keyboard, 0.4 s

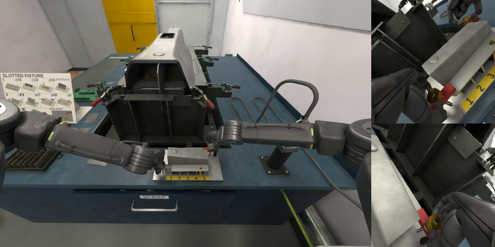R 115 500 420, 0 100 0, -35 0 94, 12, tips 6 22 91, 16 56 92, 6 38 53, -9 34 48, -18 35 43. L -101 501 327, -1 100 0, -16 0 -99, 11, tips 19 -23 91, 14 -56 92, 5 -38 53, -8 -35 48, -18 -35 43. Base. Head 0 40. Camera 1324, 0 65 76, 100 0 0

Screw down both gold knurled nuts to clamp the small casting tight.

R> x12 thumb 1 0 0 L> x11
